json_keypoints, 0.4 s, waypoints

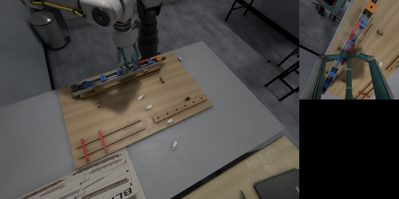R 412 -299 93, 0 0 -100, 100 2 0, 0, tips 0 -10 198, 4 2 199, -4 2 199. Base. Camera 851 -419 607, -43 23 -87, 43 90 3
{"arm": {"points": [411.6, -298.5, 213.2, 402.1, -298.9, 93.2, 422.2, -298.5, 93.3], "thumb": [0.0, -9.9, 198.2], "index": [4.5, 1.8, 198.8], "middle": [-4.1, 1.8, 198.8]}, "base": [0.0, 0.0, 0.000]}

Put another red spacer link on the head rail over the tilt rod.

{"arm": {"points": [422.0, -300.3, 210.0, 401.6, -299.4, 91.3, 422.3, -298.8, 89.6], "thumb": [0.0, -4.3, 196.2], "index": [-5.7, -3.5, 194.5], "middle": [6.3, -3.5, 194.4]}, "base": [0.0, -0.1, 0.000]}
